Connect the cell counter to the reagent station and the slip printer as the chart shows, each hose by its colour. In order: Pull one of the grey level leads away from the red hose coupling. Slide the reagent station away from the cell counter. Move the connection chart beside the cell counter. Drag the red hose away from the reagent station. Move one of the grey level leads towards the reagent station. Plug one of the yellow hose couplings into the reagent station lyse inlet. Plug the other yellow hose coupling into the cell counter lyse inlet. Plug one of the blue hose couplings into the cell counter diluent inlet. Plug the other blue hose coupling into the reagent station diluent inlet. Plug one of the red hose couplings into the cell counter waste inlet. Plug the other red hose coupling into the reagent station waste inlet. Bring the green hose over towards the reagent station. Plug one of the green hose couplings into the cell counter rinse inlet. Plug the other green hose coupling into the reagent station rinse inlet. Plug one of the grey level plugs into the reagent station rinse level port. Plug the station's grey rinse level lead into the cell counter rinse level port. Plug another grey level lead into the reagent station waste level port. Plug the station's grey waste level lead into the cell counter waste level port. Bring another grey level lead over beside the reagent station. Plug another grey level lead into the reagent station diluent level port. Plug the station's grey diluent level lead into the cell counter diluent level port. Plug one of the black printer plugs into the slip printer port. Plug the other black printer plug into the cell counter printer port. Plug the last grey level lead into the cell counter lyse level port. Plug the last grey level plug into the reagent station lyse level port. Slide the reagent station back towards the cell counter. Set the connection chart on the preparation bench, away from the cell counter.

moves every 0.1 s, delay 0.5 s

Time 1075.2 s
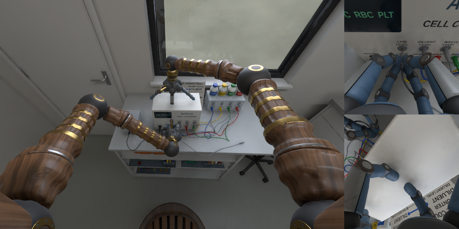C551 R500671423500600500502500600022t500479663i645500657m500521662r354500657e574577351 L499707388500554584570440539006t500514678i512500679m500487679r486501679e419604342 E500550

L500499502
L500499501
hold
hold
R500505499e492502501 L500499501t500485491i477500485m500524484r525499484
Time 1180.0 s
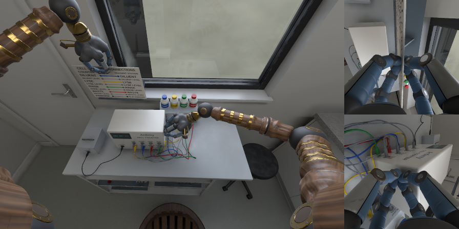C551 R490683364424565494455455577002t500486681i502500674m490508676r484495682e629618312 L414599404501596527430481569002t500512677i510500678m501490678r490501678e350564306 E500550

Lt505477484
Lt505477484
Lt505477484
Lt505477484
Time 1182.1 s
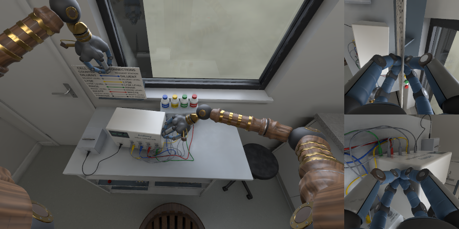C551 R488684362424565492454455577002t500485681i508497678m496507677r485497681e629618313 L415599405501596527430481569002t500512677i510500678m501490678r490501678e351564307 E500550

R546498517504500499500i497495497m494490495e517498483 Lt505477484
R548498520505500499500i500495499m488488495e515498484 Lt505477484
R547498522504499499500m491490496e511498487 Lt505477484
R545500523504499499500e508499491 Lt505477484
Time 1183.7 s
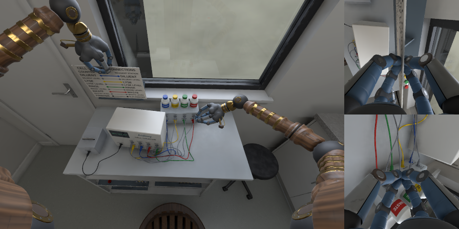C551 R549690398428569510450438560006t500488680i511501679m500514681r488500680e643618297 L415600405501596527430481569002t500512677i510500678m501490678r490501678e352564307 E500550

R510532534506501498500 Lt505477484
R503533532504501498500e458507534 Lt505477484
R496532529503501498500e454504536 Lt505477484
R492528524 Lt505477484
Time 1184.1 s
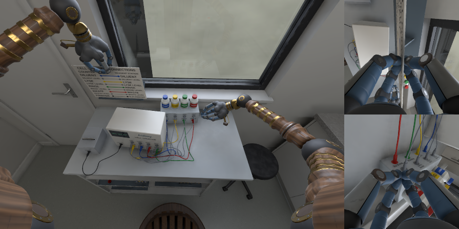C551 R561700413429569517447433553006t500488680i511501679m500514681r488500680e635622303 L415600405501596527430481569002t500512678i510500678m501490678r490501678e352564307 E500550

R492521515 Lt505477484
R495509506 Lt505477484
R498500500501501499500 Lt505477484
Lt505477484
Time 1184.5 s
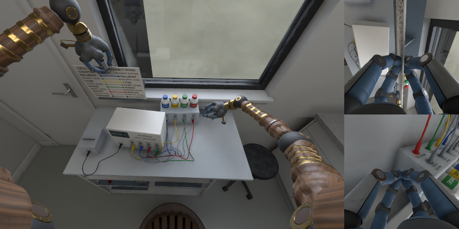C551 R563714428430569521446431549006t500488680i511501679m500514681r488500680e619626316 L415600404501596527430481569002t500512678i510500678m501490678r490501678e352564307 E500550

Lt505477484
Lt505477484
Lt505477484
R499499498 Lt505477484
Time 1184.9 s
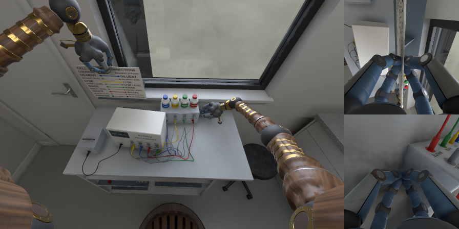C551 R561720432431569522446431548006t500488680i511501679m500514681r488500680e610627321 L415600404501596527430481569002t500512678i510500678m501490678r490501678e352564307 E500550

R499499498 Lt505477484
Lt505477484
Lt505477484m490543458
Lt505477484
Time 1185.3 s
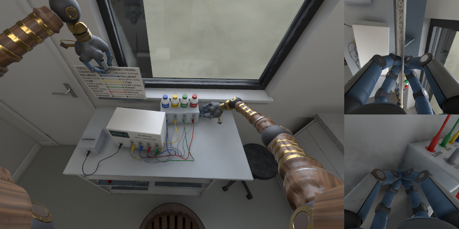C551 R561720432431569522446431548006t500488680i511501679m500514681r488500680e610627321 L415600404501596527430481569002t500512678i510500678m501490678r490501678e352564307 E500550

R500498498 Lt506477484
R496498498 Lt506477484
R492498498 Lt506477484
R490499498 Lt506477484
R490499498 Lt506477484
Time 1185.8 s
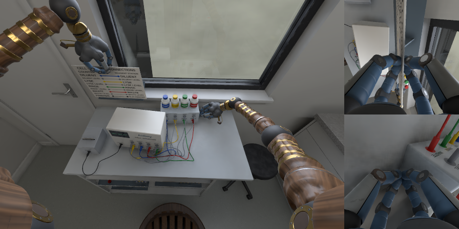C551 R561720432431569522446431548006t500488680i511501679m500514681r488500680e610627321 L415600404501596527430481569002t500512678i510500678m501490678r490501678e352564307 E500550

R490498497 Lt506477484
R489498496m502496498 Lt506477484
R487499495m504495497 Lt506477484
R485499494m507495497 Lt506477484
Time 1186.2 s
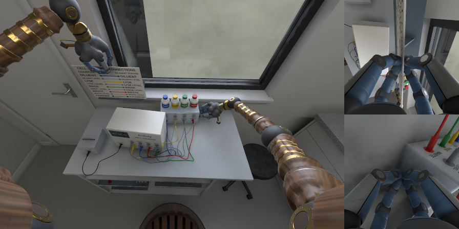C551 R558720432431569522446431548006t500488680i511501679m500514681r488500680e610628321 L415600404501596527430481569002t500512678i510500678m501490678r490501678e352564307 E500550

R482499494i501502501m510494497 Lt506477484
R480500493i503503502m513495497e493500505 Lt506477484
R477500493i505505503m516496498 Lt506477484
R475500493i508508504m518498498 Lt506477484
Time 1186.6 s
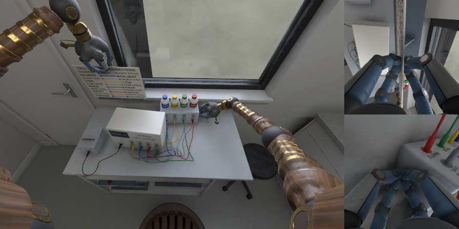C551 R555720432432569523446431549004t500487680i509499678m497510679r487498680e610628320 L415599404501596527430481569002t500512678i510500678m501490678r490501678e351564307 E500550

R472501492i510510505m518500500 Lt506477484
R470501492 Lt506477484
R470501492 Lt506477484
Ri504505502m505505502 Lt506477484
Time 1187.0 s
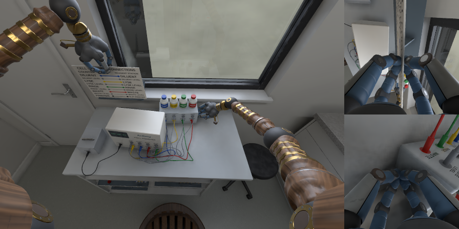C551 R553720431432570523446431549002t500485681i507497678m497508678r486497681e611628319 L414599404501596527430481569002t500512678i510500678m501490678r490501678e351564307 E500550

Ri507509503m509508503 Lt506477484
Ri510512505m512512505 Lt506477484
Ri514516506m517515506 Lt506477484
Ri518519508m519518508 Lt506477483
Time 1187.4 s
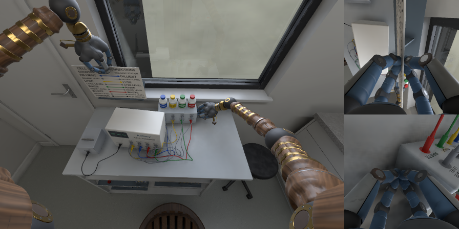C551 R550719431433570524446431549002t500485681i507496677m497506677r486496681e611628318 L414599404501596527430481569002t500512678i510500678m501490678r490501678e350564307 E500550

Ri520519508m519520509 Lt506477484
Lt506477484
Lt506477484m490543459
Lt506477484
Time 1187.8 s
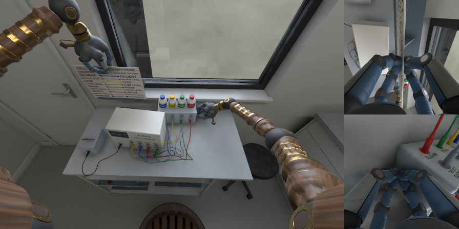C551 R549719431432570524446431549003t500484681i506497677m496507677r485496681e612628318 L414599404501596527430481569002t500512678i510500678m501490678r490501678e350564307 E500550

Lt506477483
Lt506477483
Lt506477483
Lt506477484
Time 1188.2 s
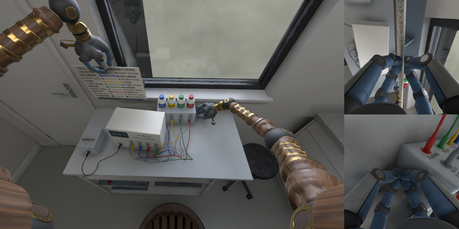C551 R549720430432570524446431549004t500486681i509500678m498509679r486498681e611629318 L414599404501596527430481569002t500512678i510500678m501490678r490501678e350564307 E500550

Lt506477484i459514461
Ri499499500m500499499 Lt506477484
Ri497497499m500497498 Lt506477484
Ri495496498m500496497 Lt506477484
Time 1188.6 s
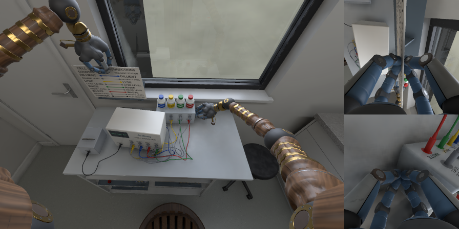C551 R548720430432570523446431549004t500487680i510501679m499511679r487499680e611629318 L414599404501596527430481569002t500512677i510500678m501490678r490501678e351564307 E500550

R488500496m503498499 Lt506477484
R486500496i499501500m506500500 Lt506477484
R483500495i501503501m510501501 Lt506477484
R480501494 Lt506477484
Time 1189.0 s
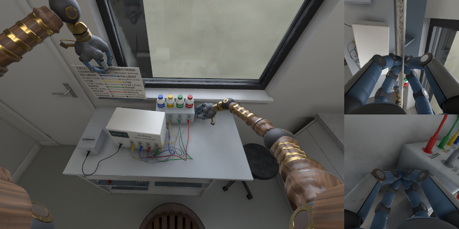C551 R547720430432570523446431549002t500487680i509499678m498509678r487498681e611629318 L414599404501596527430481569002t500512677i510500678m501490678r490501678e351564307 E500550

R477501493 Lt506477484
R475501493 Lt506477484
R473501492i502503501m504502501 Lt506477484
R470501492i505506502m508505503 Lt506477484
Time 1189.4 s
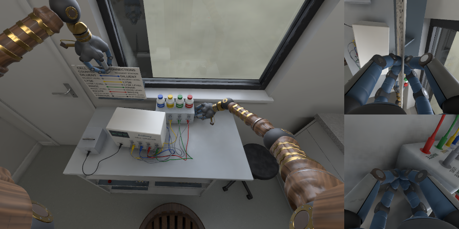C551 R546720430432570523446431549002t500486681i508498678m497508678r486497681e611629318 L415599404501596527430481569002t500512677i510500678m501490678r490501678e351564307 E500550

R470501492i508509503m513508504 Lt506477484
R472502493i513514506m519512506 Lt506477484
R474502493i517519507m519517508 Lt506477484i459515461
Ri520519509m519519508 Lt506477484
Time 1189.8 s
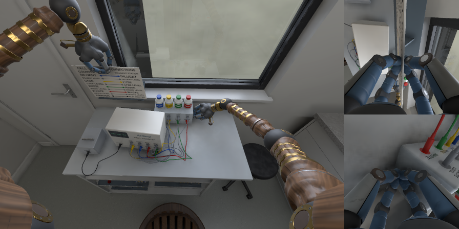C551 R543719429432570524446431549002t500485681i507497677m495507677r485496681e611630317 L414599404501596527430481569002t500512677i510500678m501490678r490501678e350564307 E500550

Lt506477484
Lt506477484
Lt506477484
Lt506477484
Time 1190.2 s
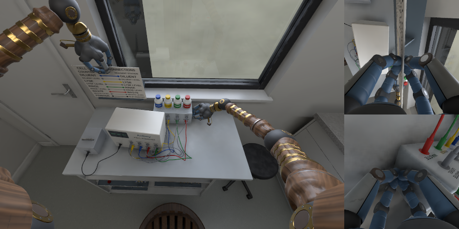C551 R541719429433570524446431549002t500484681i506496676m495506676r484496682e611630317 L414599404501596527430481569002t500512677i510500678m501490678r490501678e350564307 E500550

Lt506477484
Lt506477484
Lt506477484
Lt506477484
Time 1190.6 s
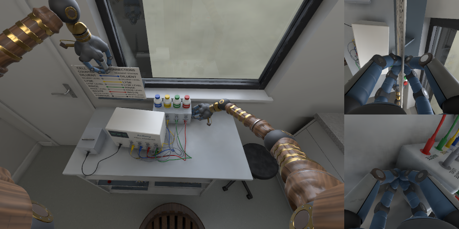C551 R540720428432570524446431549003t500485681i507499677m496508677r485497681e611630317 L414599404501596527430481569002t500512677i510500678m501490678r490501678e350564307 E500550

Lt506477484
Lt506477484
Ri501499500m503500501 Lt506477484
Rm504499501 Lt506477484
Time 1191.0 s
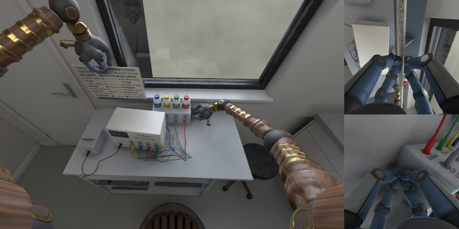C551 R540720428432570523446431549003t500486681i508500678m497509678r486498681e611630317 L414599404501596527430481569002t500512677i510500678m501490678r490501678e350564307 E500550

Ri501498500m506499501 Lt506477484
Ri503501502m510502502 Lt506477484
Ri504503503m513505503 Lt506477484
Ri504505503m516507503 Lt506477484
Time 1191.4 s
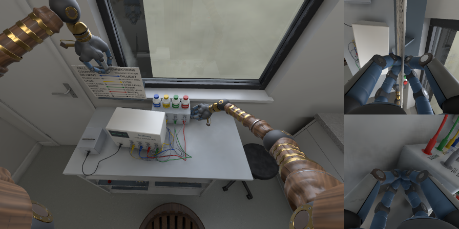C551 R539720428432570523446431549003t500487680i509501679m498510678r486499681e611630317 L414599404501596527430481569002t500512677i510500678m501490678r490501678e351564307 E500550

Lt506477484
Ri500502500m502502500 Lt506477484
Rm503503500 Lt506477484
Rm505504500 Lt506477484
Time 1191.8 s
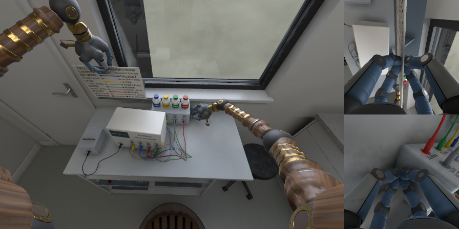C551 R539720428432569523446431549002t500486681i509498678m497507678r486497681e611630317 L415599404501596527430481569002t500512677i510500678m501490678r490501678e351564307 E500550

Rm508505501 Lt506477484
Rm510506502 Lt506477484
Ri501503501m513506503 Lt506477484
Rm515505504 Lt506477484
